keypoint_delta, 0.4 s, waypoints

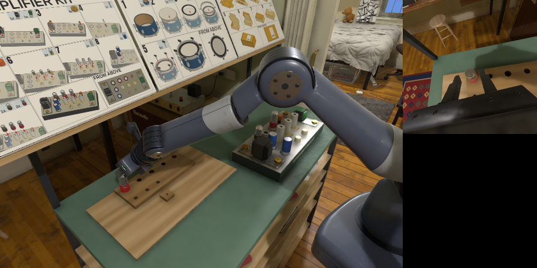R -249 524 626, -58 71 39, 55 0 83, 44. Base. Camera 647, -1 54 84, 100 2 0

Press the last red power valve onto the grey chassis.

R499500500499500497497501498 B500500500
